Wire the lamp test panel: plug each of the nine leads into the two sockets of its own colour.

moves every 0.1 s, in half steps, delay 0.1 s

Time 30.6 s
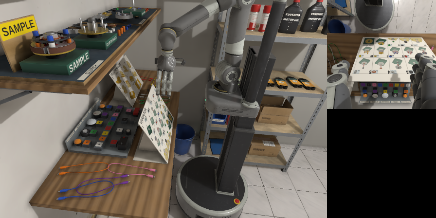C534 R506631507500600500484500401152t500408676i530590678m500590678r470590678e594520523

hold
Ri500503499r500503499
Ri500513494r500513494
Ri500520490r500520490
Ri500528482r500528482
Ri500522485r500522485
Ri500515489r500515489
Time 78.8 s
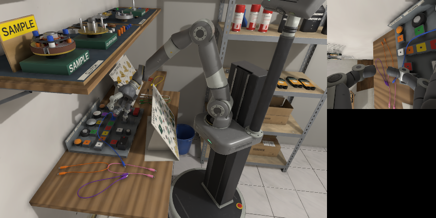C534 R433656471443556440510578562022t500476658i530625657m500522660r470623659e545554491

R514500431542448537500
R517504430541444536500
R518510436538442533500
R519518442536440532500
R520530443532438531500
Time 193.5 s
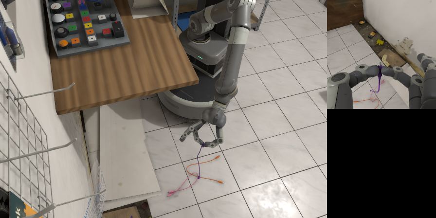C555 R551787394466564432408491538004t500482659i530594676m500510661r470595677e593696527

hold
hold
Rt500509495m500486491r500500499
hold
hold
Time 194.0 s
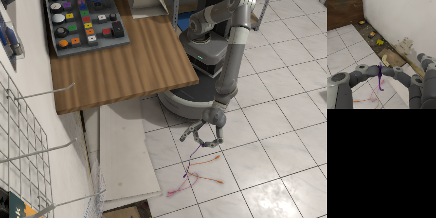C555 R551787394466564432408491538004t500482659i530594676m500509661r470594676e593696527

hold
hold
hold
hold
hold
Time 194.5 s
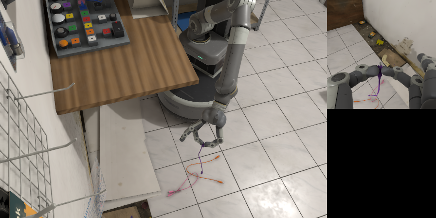C555 R551787394466564432408491538004t500482659i530594676m500509661r470595676e593696527

hold
hold
hold
hold
hold
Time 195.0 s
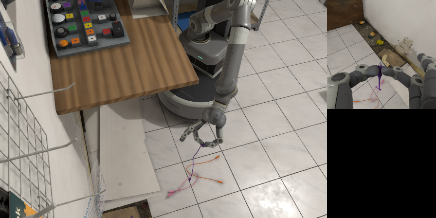C555 R551787394466564432408491538004t500482659i530594676m500509661r470595676e593696527

hold
hold
hold
hold
hold
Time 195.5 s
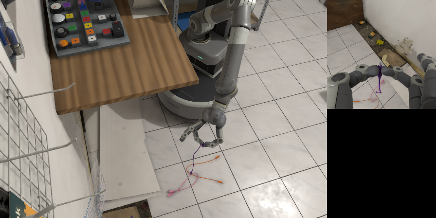C555 R551787394466564432408491538004t500482659i530594676m500509661r470595676e593696527

hold
hold
hold
hold
hold
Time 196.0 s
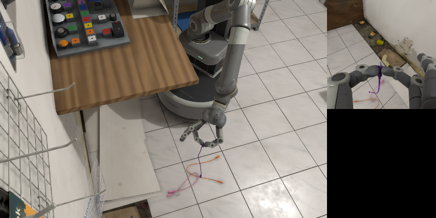C555 R551787394466564432408491538004t500482659i530594676m500509661r470595676e593696527

hold
hold
hold
hold
hold
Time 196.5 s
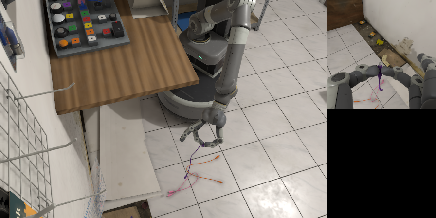C555 R551787394466564432408491538004t500482659i530594676m500509661r470595676e593696527

hold
hold
hold
hold
hold
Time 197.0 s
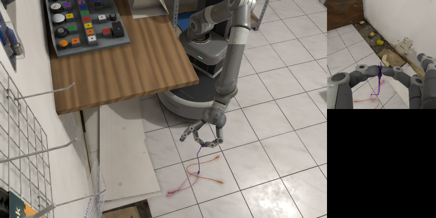C555 R551787394466564432408491538004t500482659i530594676m500509661r470595676e593696527

hold
hold
hold
hold
hold
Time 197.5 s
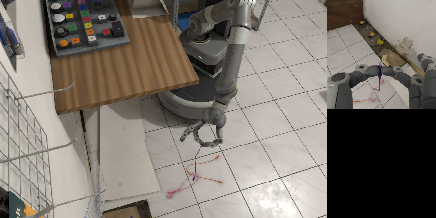C555 R551787394466564432408491538004t500482659i530594676m500509661r470595676e593696527

hold
hold
hold
hold
hold
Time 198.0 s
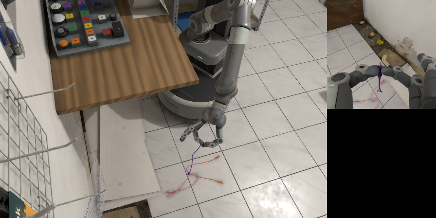C555 R551787394466564432408491538004t500482659i530594676m500509661r470595676e593696527

hold
hold
hold
hold
hold
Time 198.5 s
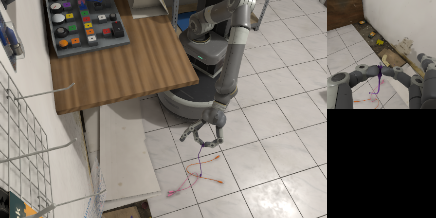C555 R551787394466564432408491538004t500482659i530594676m500509661r470595676e593696527

hold
hold
hold
hold
hold
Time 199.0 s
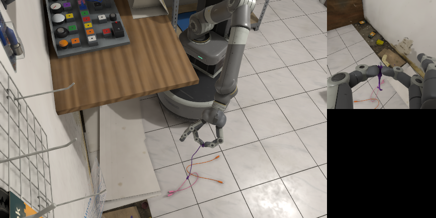C555 R551787394466564432408491538004t500482659i530594676m500509661r470595676e593696527

hold
hold
hold
hold
hold
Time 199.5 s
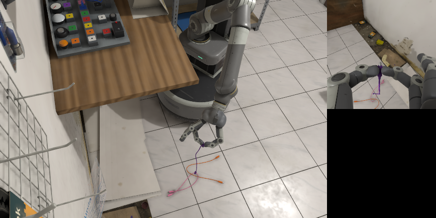C555 R551787394466564432408491538004t500482659i530594676m500509661r470595676e593696527

hold
hold
hold
hold
hold
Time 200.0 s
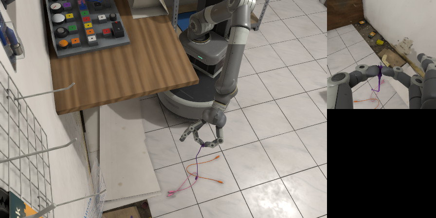C555 R551787394466564432408491538004t500482659i530594676m500509661r470595676e593696527

R500496500
R500490500e500490500
R498482501e502482499
R498476501e502476499
R500472500e500470500
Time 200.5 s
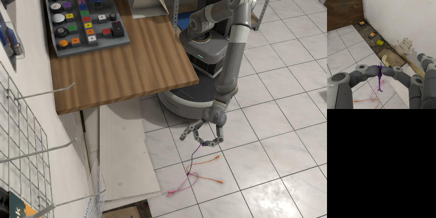C555 R550784394466564431408491538004t500482659i530594676m500509661r470595676e593693527

R500466500e500464500
R500460500e500460500
R501454502e498456501
R501450502e496454505
R500450500e496456505
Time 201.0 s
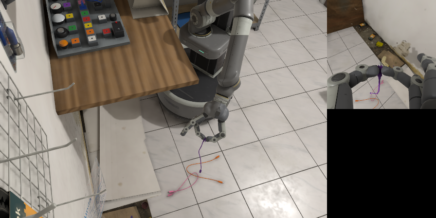C555 R551772395466564431408491538004t500482659i530594676m500509661r470595676e592681527

R499456498e498460501
R500462500e500460500
R498462501e500460500
R500460500e500460500
R500460500e500460500
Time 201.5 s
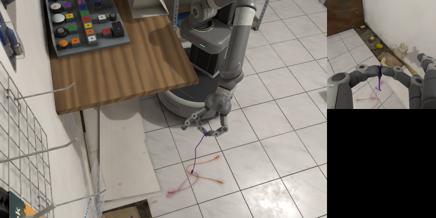C555 R550761394466564432408491538004t500482659i530594676m500509661r470595676e592672527

R500458500e500458500
R500456500e500458500
R500458500e500458500
R500458500e500458500
R498460501e500458500
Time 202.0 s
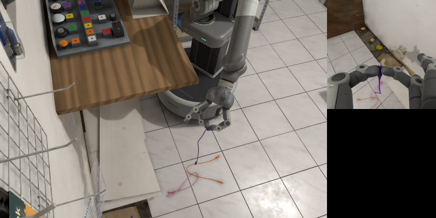C555 R551748394466564432408491538004t500482659i530594676m500509661r470595676e592658527

R498458501e500458500
R500460500e500458500
R501458502e500458500
R500458500e501458502
R500456500e498458501
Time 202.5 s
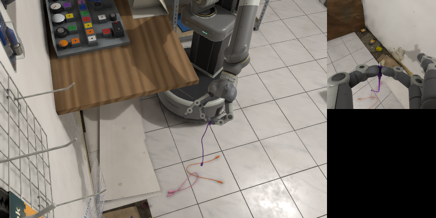C555 R551737394466564431408491538004t500482659i530594676m500509661r470595676e592646527

R500458500e500460500
R500460500e500460500
R500462500e502460499
R498460501e500458500
R501456502e499458503
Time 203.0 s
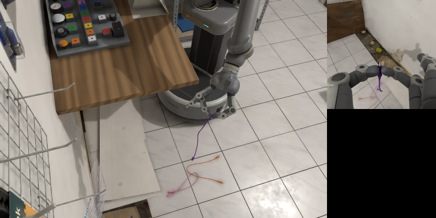C555 R550726394466564432408491538004t500482659i530594676m500509661r470595676e592635527

R500458500e499460503
R500462500e500462500
R500462500e500460500
R500460500e500460500
R498460501e500460500
